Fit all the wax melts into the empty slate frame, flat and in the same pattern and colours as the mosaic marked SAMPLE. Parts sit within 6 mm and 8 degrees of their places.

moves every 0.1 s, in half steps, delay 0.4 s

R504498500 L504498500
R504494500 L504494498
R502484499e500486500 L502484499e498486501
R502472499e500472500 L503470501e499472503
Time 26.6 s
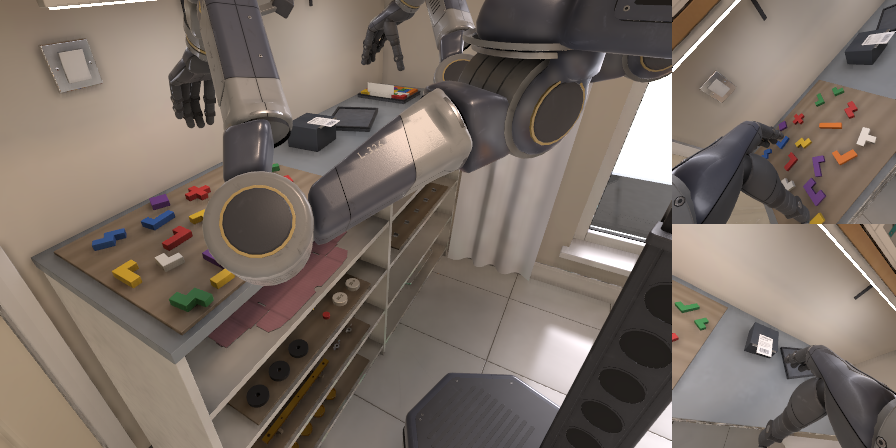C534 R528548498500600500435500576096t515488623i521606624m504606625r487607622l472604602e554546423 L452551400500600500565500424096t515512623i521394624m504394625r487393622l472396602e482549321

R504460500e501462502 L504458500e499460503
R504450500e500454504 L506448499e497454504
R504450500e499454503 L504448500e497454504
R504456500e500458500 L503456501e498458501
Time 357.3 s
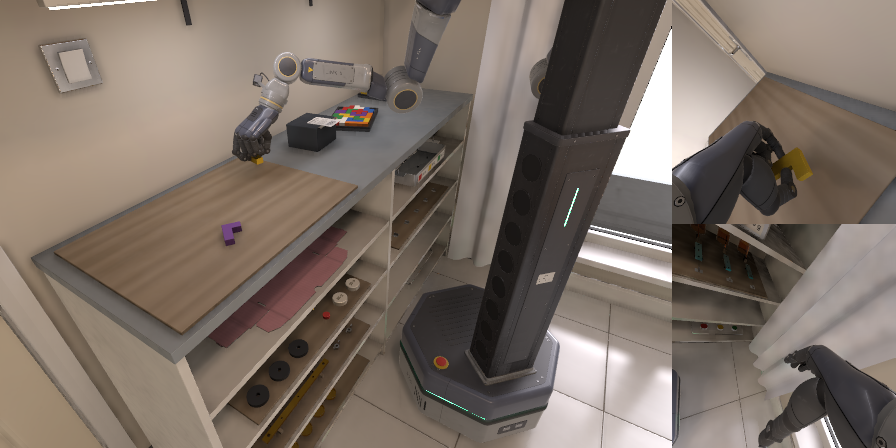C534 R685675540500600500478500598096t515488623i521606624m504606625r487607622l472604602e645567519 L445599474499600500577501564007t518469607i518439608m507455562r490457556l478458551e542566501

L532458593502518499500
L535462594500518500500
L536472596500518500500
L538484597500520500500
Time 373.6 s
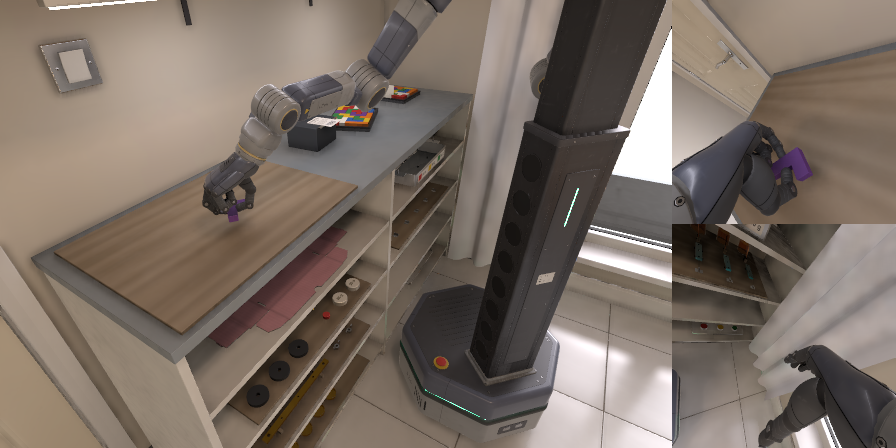C534 R685675540500600500478500598096t515488623i521606624m504606625r487607622l472604602e646567519 L444601416500600500597500526007t518469607i519439608m507455563r490458556l478458551e516557479

L545498601502530499500
L545498601502530499500
L545498601502532499500
L545500601502532499500
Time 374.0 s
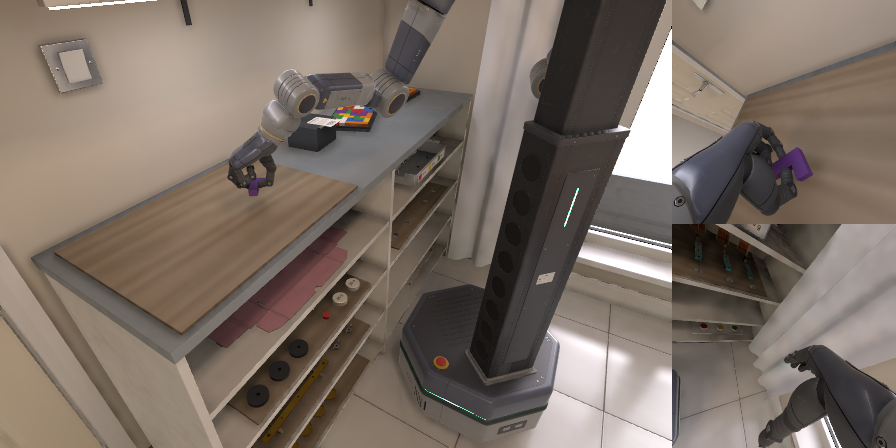C534 R685675540500600500478500598096t515488623i521606624m504606625r487607622l472604602e645567519 L452599438500600499600500503007t518469607i519439608m507455563r490458556l478458551e529564488

L545498601502532499500
L544494599504530498500
L543482597504530498500
L545472596502530499500
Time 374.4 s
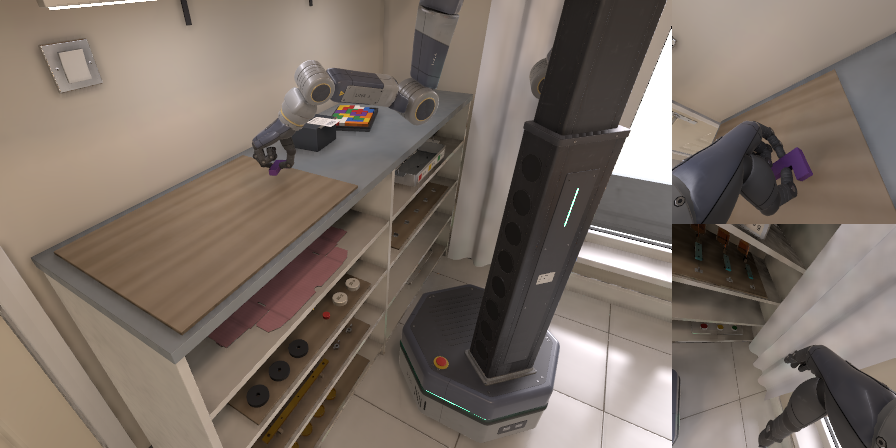C534 R685675540500600500478500598096t515488623i521606624m504606625r487607622l472604602e645567519 L462599461500600499598500479007t518469607i519439608m507455563r490458556l478458551e548570489

L544464594502530499500
L542458591502528499500
L543464593502528499500
L544474594500530500500
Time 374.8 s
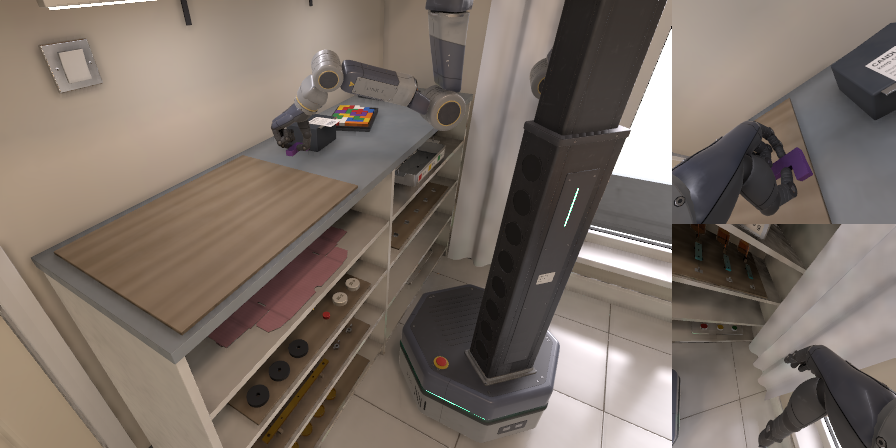C534 R685675540500600500478500598096t515488623i521606624m504606625r487607622l472604602e645567519 L471596483500600499590500457007t518469607i519439608m507455563r490458556l478458551e563572481

L545482596500530500500
L545488596502530499500
L545494598502532499500
L545498598502532499500
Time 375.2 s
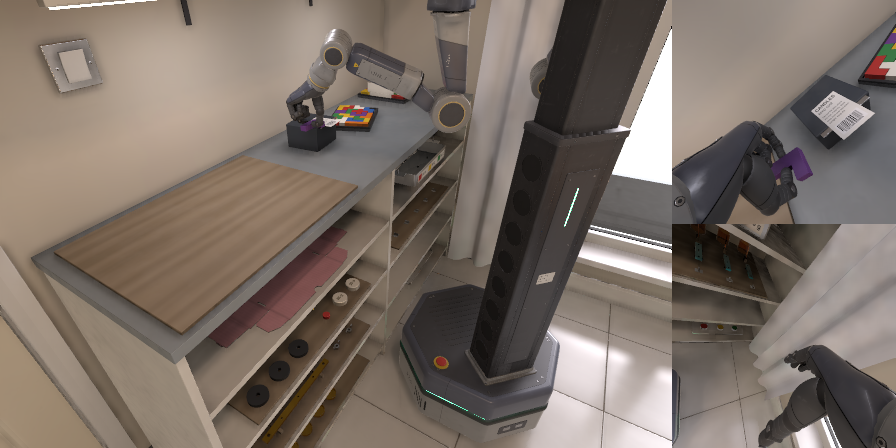C534 R685675540500600500478500598096t515488623i521606624m504606625r487607622l472604602e645567519 L480588505500600499578500438007t518469607i519439608m507455563r490458556l478458551e566572476

L547500597502532499500
L547500597501530502500
L546506595501530502500
L548514594502530499500
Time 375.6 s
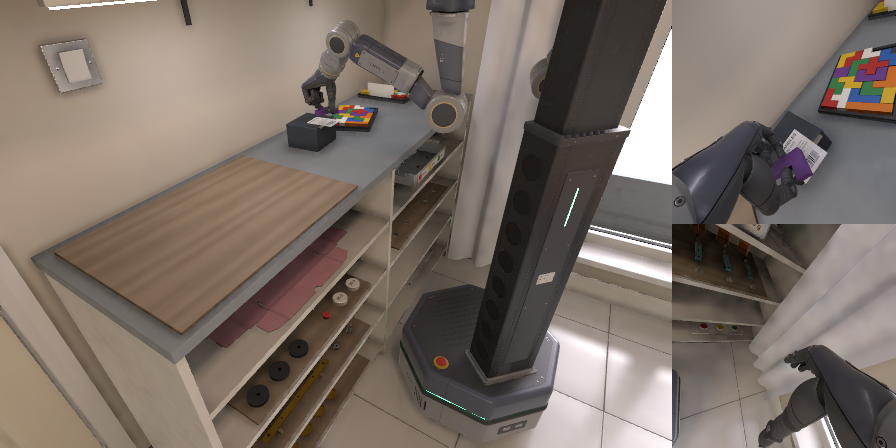C534 R685675540500600500478500598096t515488623i521606624m504606625r487607622l472604602e645568519 L490586527500600499561500421007t518469607i519439608m507455563r490458556l478458551e565572476

L547526593502530499500
L544534590502530499500
L543540588502530499500
L546540589501530502500
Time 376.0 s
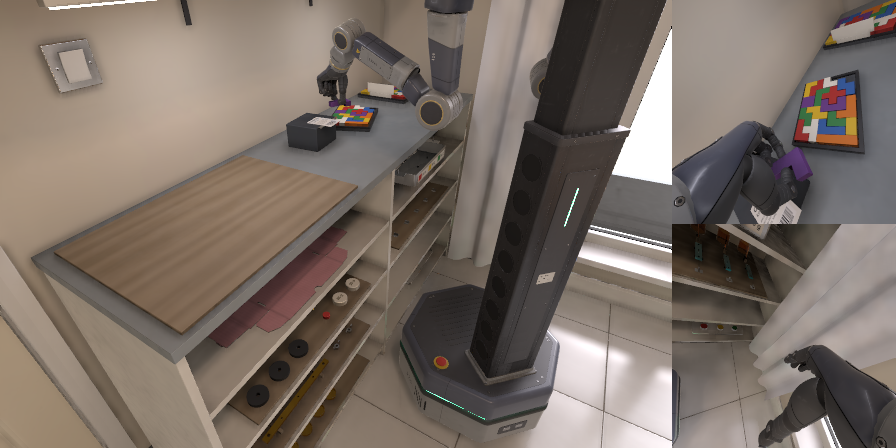C534 R685675540500600500478500598096t515488623i521606624m504606625r487607622l472604602e645568519 L500587549499600499540500409007t518469607i519439608m507455563r490458556l478458551e562572481

L546530591501530502500
L545520594503530501500
L545514594503530501500
L546512591502530499500
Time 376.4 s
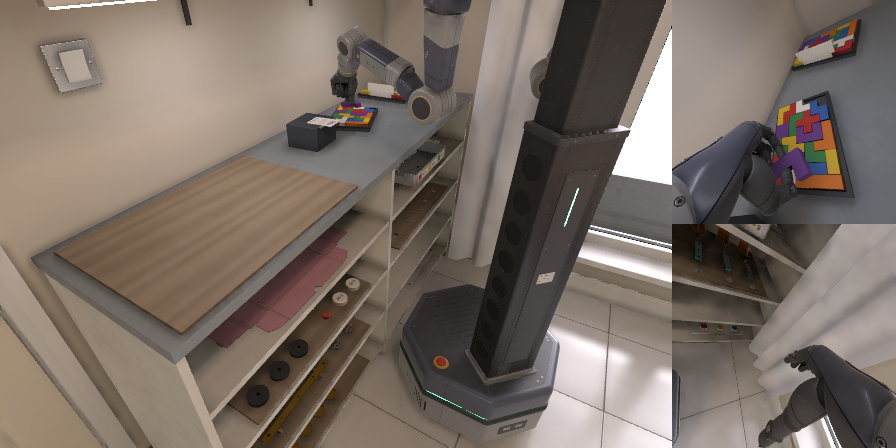C534 R685675540500600500478500598096t515488623i521606624m504606625r487607622l472604602e645568519 L510596570500600499518499402007t518469607i519439608m507455563r490458556l478458551e559571488

L542512582502528499500
L533514568503522501500
L523512547503516501500
L513510527502510499500
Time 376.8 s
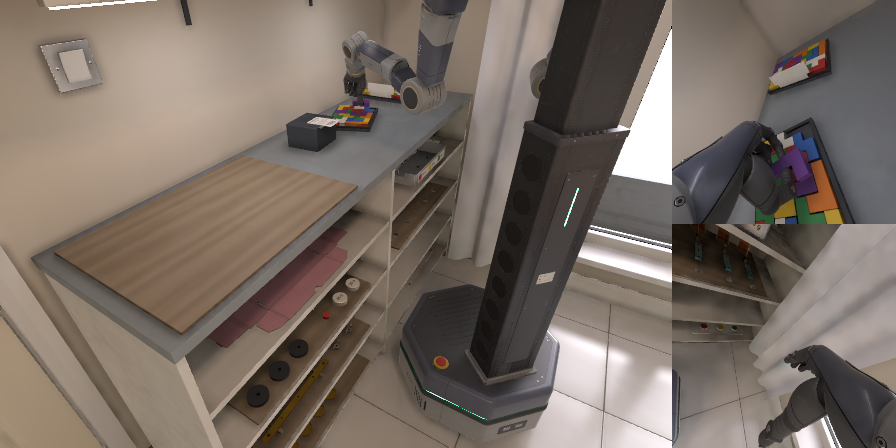C534 R685675540500600500478500598096t515488623i521606624m504606625r487607622l472604602e645568519 L519600589499600500497500400007t518469607i519439608m507455563r490458556l478458551e555569500

L508504512
hold
hold
L498500496
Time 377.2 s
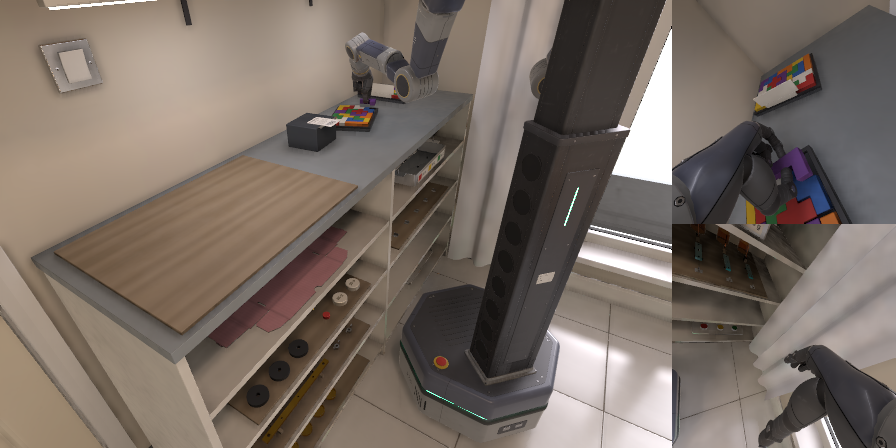C534 R685675541500600500478500598096t515488623i521606624m504606625r487607622l472604602e645568519 L527604605499600500479500402007t518469607i519439608m507455563r490458556l478458551e553564511

hold
hold
hold
hold
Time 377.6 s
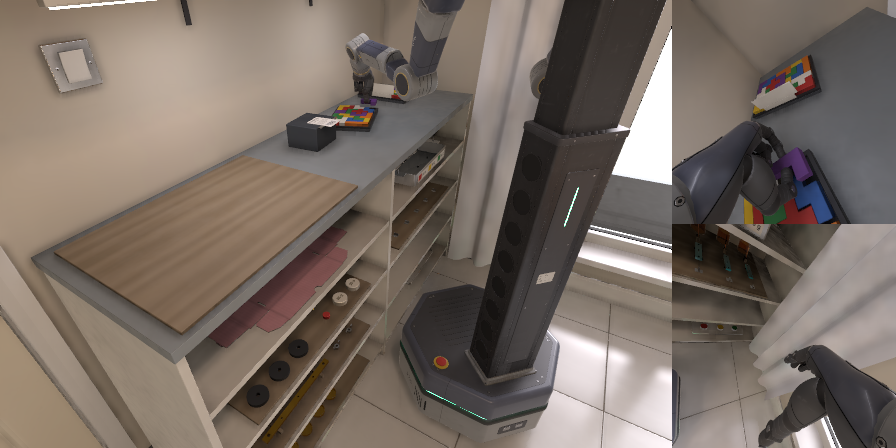C534 R686675540500600500478500598096t515488623i521606624m504606625r487607622l472604602e645568519 L528604606499600501478500402007t518469607i519439608m507455563r490458556l478458551e552563512

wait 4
L498504496500502500500
L500508496
L500508496
L501508497
L499506498
L499506498
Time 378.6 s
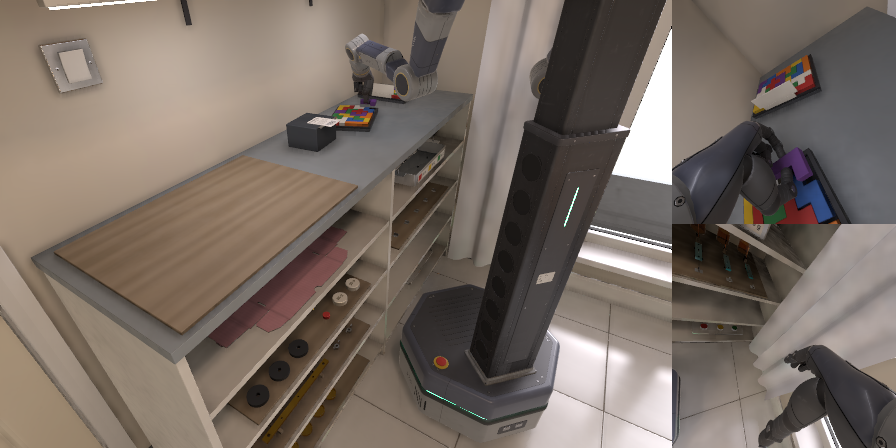C534 R685675540500600500478500598096t515488623i521606624m504606625r487607622l472604602e645568519 L528605606499600500477500403007t518469607i519439608m507455563r490458556l478458551e552563512

L499506498
L498504496
L496502495
L496500495
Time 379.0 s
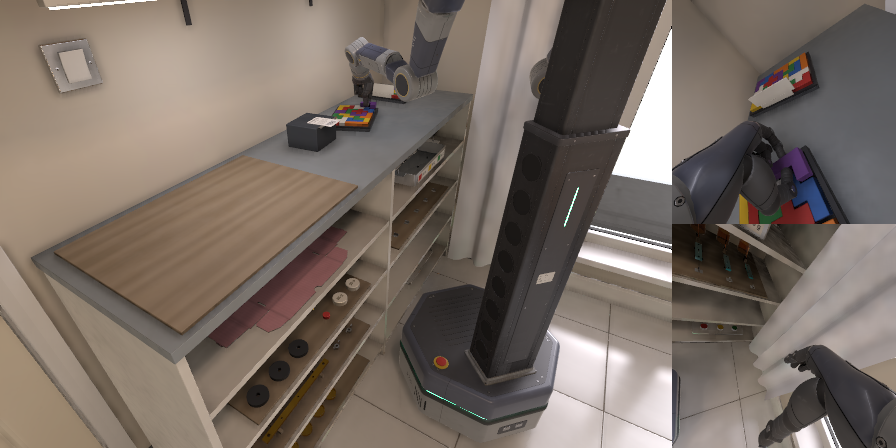C534 R685675540500600500478500598096t515488623i521606624m504606625r487607622l472604602e645568519 L528607606499600500477500403007t518469607i519439608m507455563r490458556l478458551e552563512

L498500496
hold
L501498497
hold
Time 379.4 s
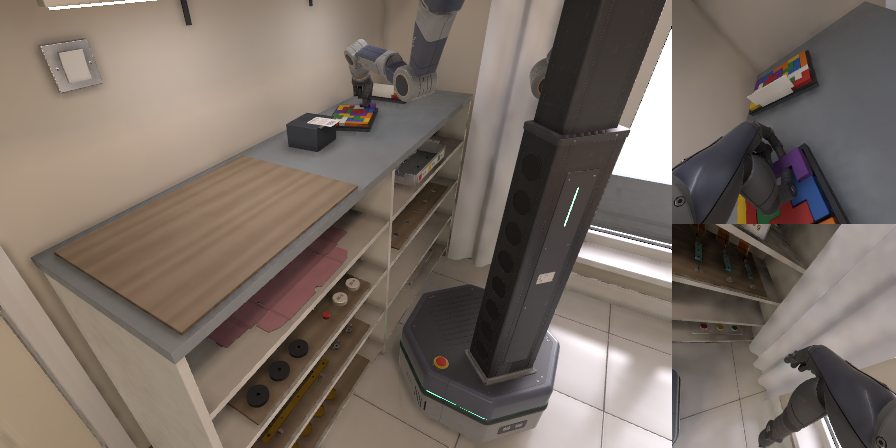C534 R685675540500600500478500598096t515488623i521606624m504606625r487607622l472604602e645568519 L527608606499600500477500403007t518469607i519439608m507455563r490458556l478458551e552563512

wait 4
Lt500497499i500505498
Lt499500500i500501500
Lt500502500i500499500
Lt500503501i500497500
Lt500504500i500496499
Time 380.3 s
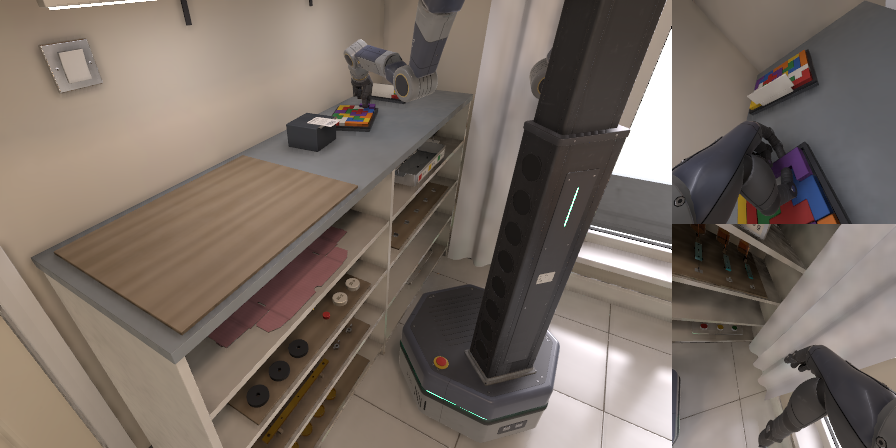C534 R685675540500600500478500598096t515488623i521606624m504606625r487607622l472604602e645568519 L527608605499600500477500403007t518469607i519439608m507455563r490458556l478458551e552563512

Lt499506499i499493499m500501503r500501502l500501501
Lt499505499i499495499m500501507r501503503l501502505
Lt500501500m500502507r500501506l500501503
Lt500499500i499500500m500501507r500501504l501502505
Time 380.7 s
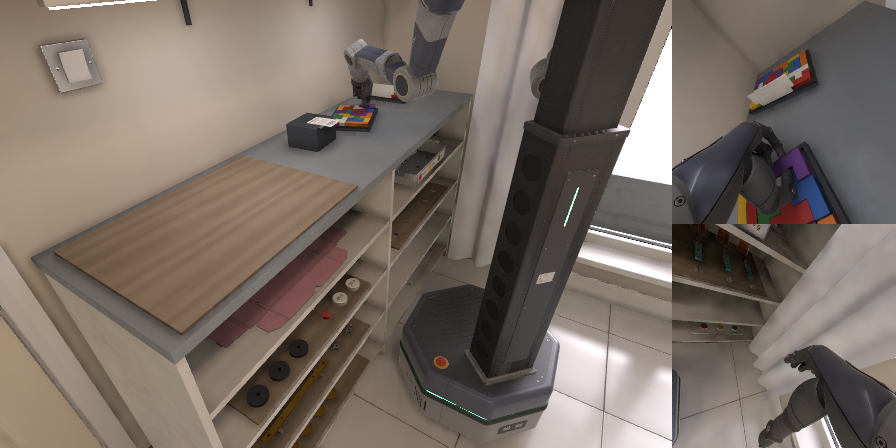C534 R685675540500600500478500598096t515488623i521606624m504606625r487607622l472604602e645568519 L527608605499600501477500403010t518471607i519437609m507455563r490458556l478458551e552563512

Lm500500505r500500503l500500503
Lr500500502l500500502
Lr500500502l500500502
Lr500500502
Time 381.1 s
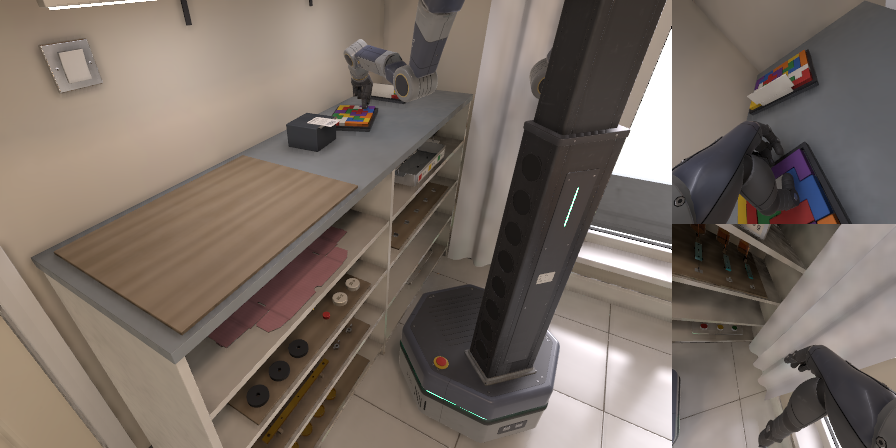C534 R685675540500600500478500598096t515488623i521606624m504606625r487607622l472604602e645568519 L527608605499600500477500403017t518475607i518431608m507457570r490460560l478459554e552563512

L498490496r500500502
L497476495r500500502l501500501
L485466483r500500502
L464462462l501501501
L443464443
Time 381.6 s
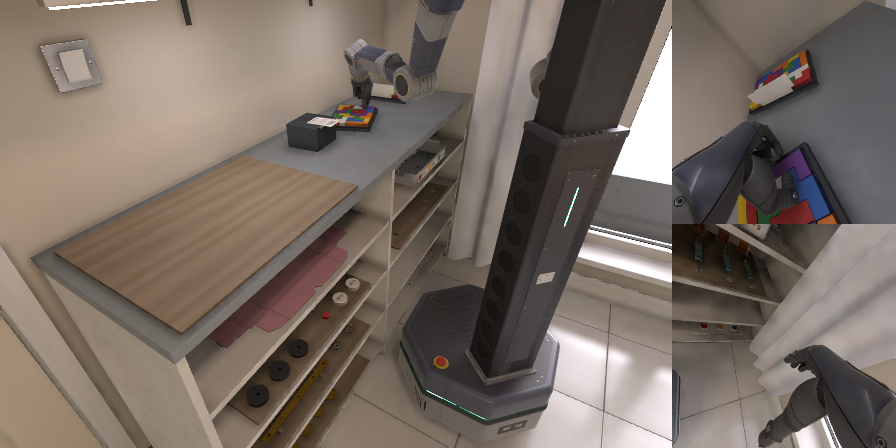C534 R685675540500600500478500598096t515488623i521606624m504606625r487607622l472604602e645568519 L527608605499600500477500403016t518475606i517432608m507456574r490460564l478460558e552563512

L431468431
L425470428
L424466426
L431466431e480496501
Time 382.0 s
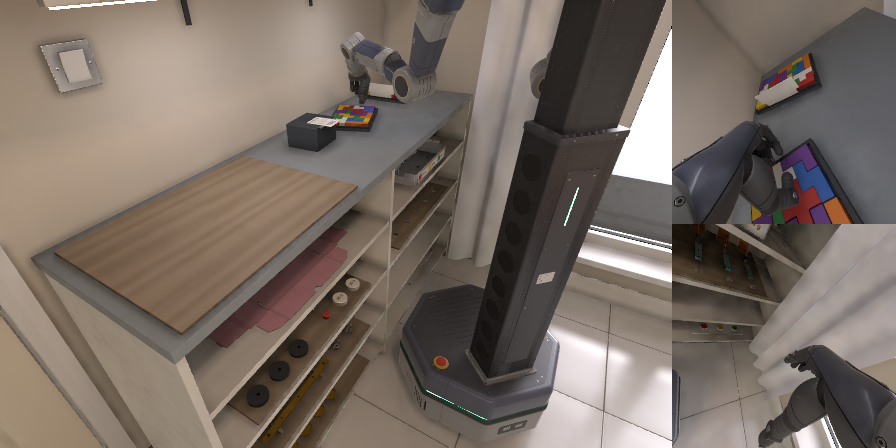C534 R686675541500600500478500598096t515488623i521606624m504606625r487607622l472604602e645568519 L523602601499600501477500403016t518475606i517432608m507456574r490460566l479460559e551564510

L442472439
L455478453
L467482469
L482488482
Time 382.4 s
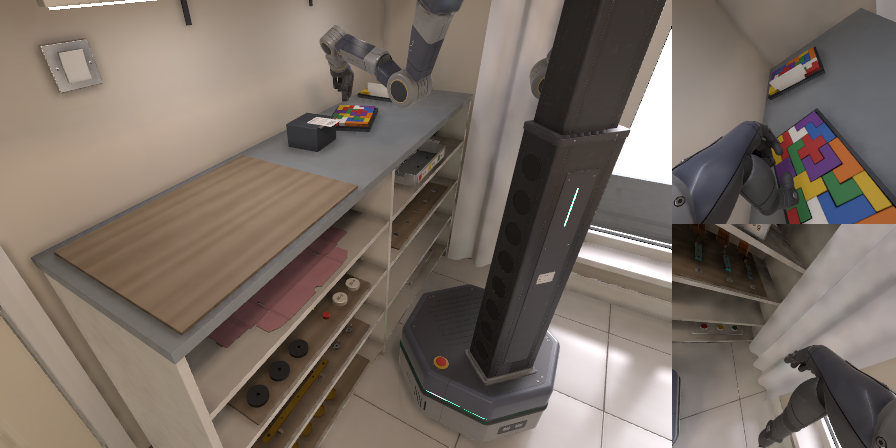C534 R685675540500600500478500598096t515488623i521606624m504606625r487607622l472604602e645568519 L506594586499600501477501403016t518475606i517432608m507456574r490460566l479461560e547565506

hold
hold
hold
hold
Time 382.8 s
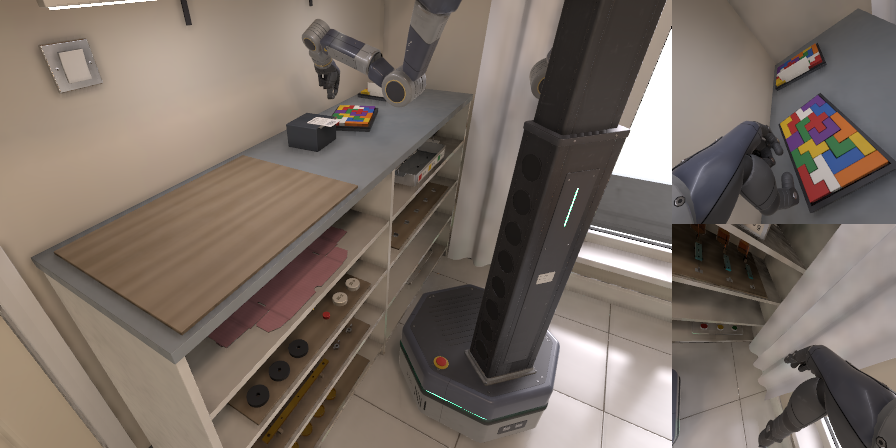C534 R685675540500600500478500598096t515488623i521606624m504606625r487607622l472604602e645568519 L496589575499600501477501403016t518475606i517432608m507456574r490460566l479461560e543564507

hold
hold
hold
hold
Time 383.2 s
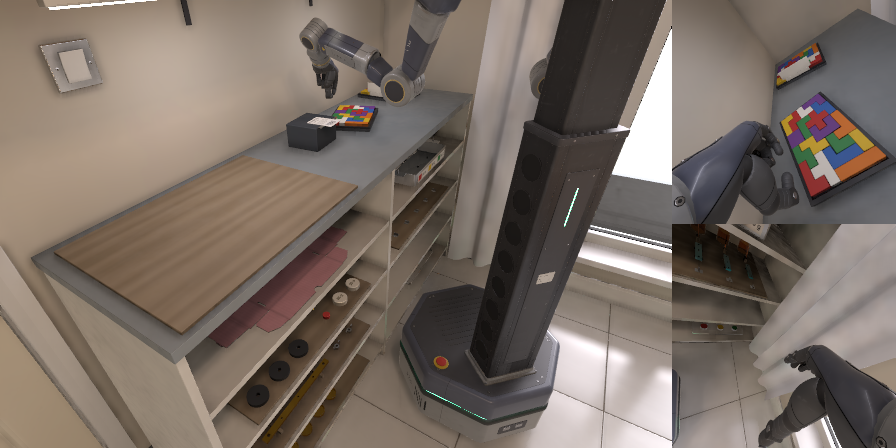C534 R685675540500600500478500598096t515488623i521606624m504606625r487607622l472604602e645568519 L495589574499600501477500403016t518475606i517432608m507456574r490460566l479461560e543564507

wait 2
L504486498t499508501i499492500
L510474493t497514507i498483509
L529474477500498500500t498517514i498480517
L551480462499496498500t498524516i499475515
L569482449499496498500t500523509i500482506
L578484442500496500500t501517502i501488499
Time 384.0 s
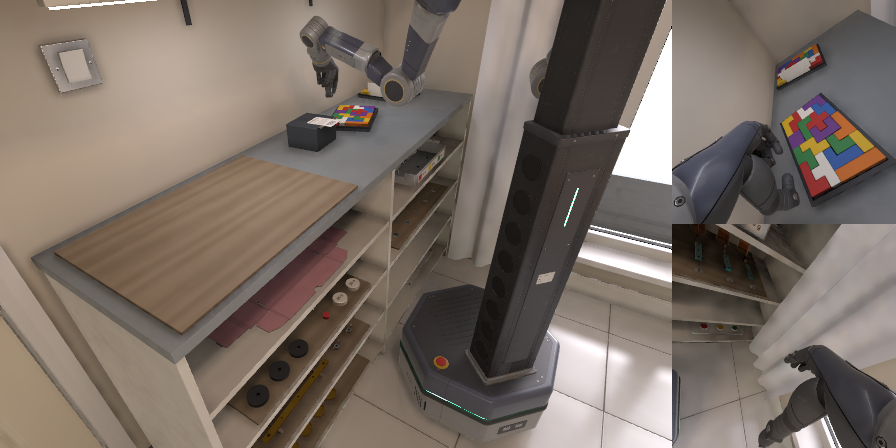C534 R685675540500600500478500598096t515488623i521606624m504606625r487607622l472604602e645568519 L495587574499600501477500403022t517479607i517428608m507456574r490460566l479461560e543564507

L581484443500494500500t500507499
L582482445t500504499
L585480450
L587478455
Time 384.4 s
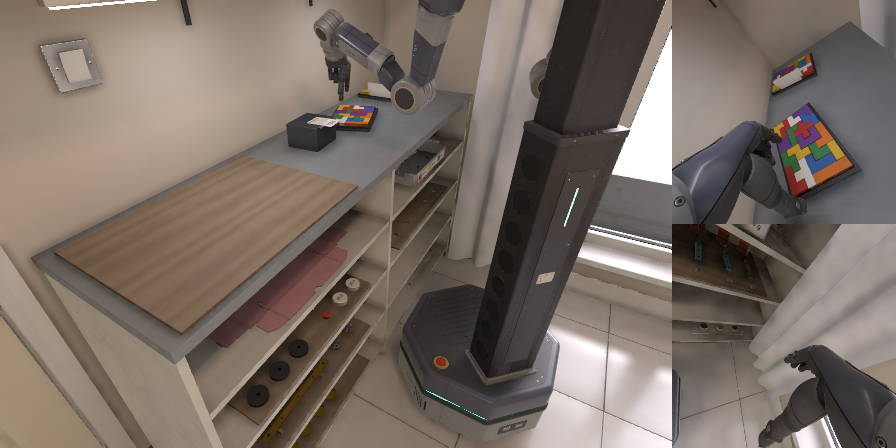C534 R685675540500600500478500598096t515488623i521606624m504606625r487607622l472604602e645568519 L508583565499600500480500402064t515506624i515399625m507456574r490460566l479461560e549568500

L587472469499502498500
L584468486499506498500
L569468509499506498500
L551470526499506498500
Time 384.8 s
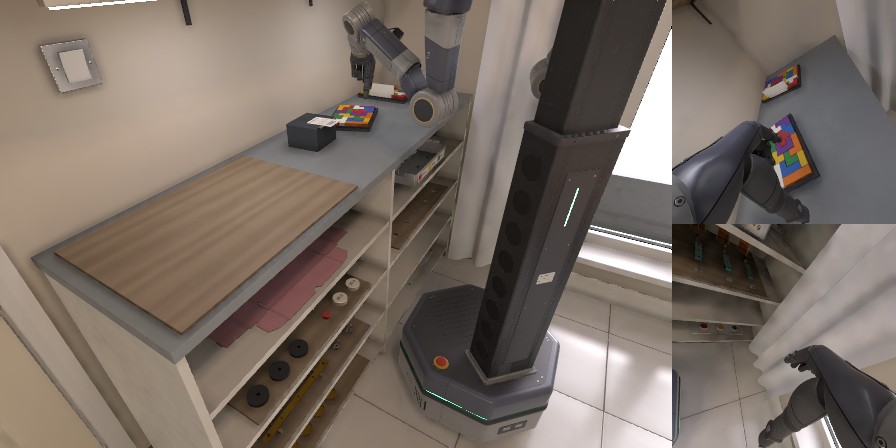C534 R686675540500600500478500598096t515488623i521606624m504606625r487607622l472604602e645568519 L526579554499600501482500402070t515512623i516398625m507456574r490460566l479461560e559572485

L531476527500504500500
L518486518500502500500
L509492509500502500500
hold
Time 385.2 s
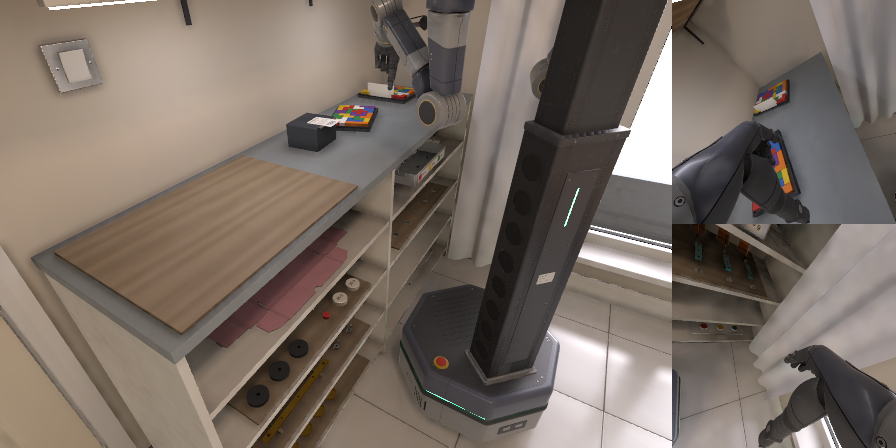C534 R686675540500600500478500598096t515488623i521606624m504606625r487607622l472604602e645568519 L543572553500600500479500402070t515512623i516398625m507456574r490460566l479461560e562572478

hold
hold
hold
hold
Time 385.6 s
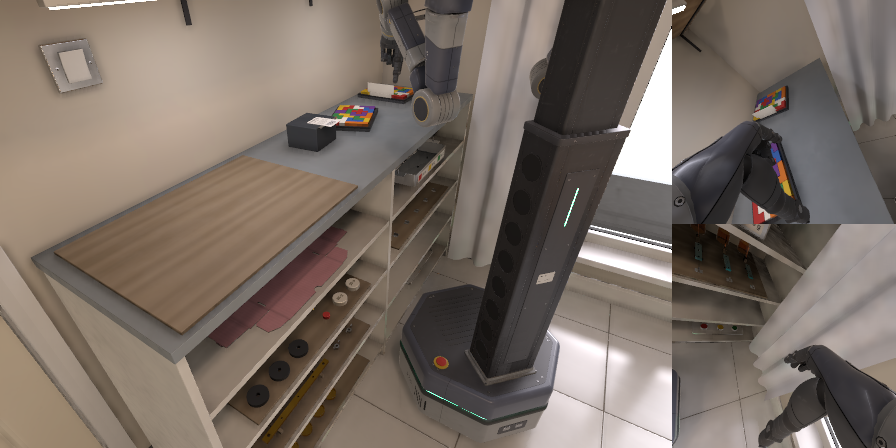C534 R685675541500600500478500598096t515488623i521606624m504606625r487607622l472604602e645568519 L547569557499600500477500403070t515512623i516398625m507456574r490460566l479461560e560572484

L498500496
L498500496
L499500498
hold
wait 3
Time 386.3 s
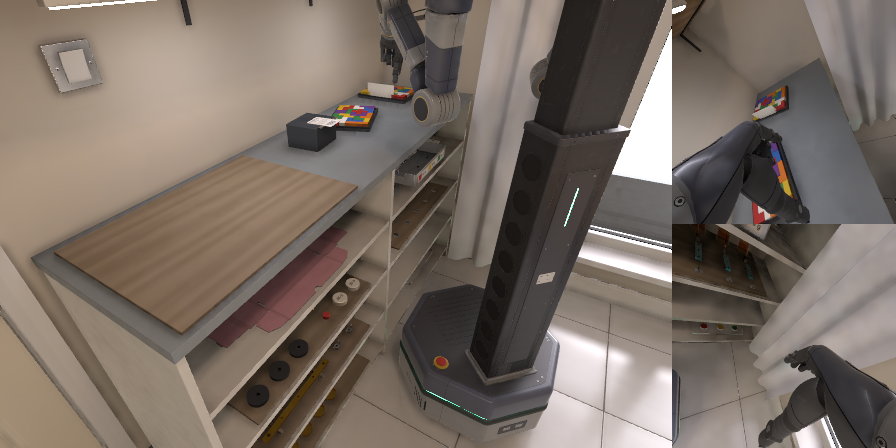C534 R686675540500600500478500598096t515488623i521606624m504606625r487607622l472604602e645568519 L546569557499600500477500403070t515512623i516398625m507456574r490460566l479461560e560572484

hold
hold
hold
hold
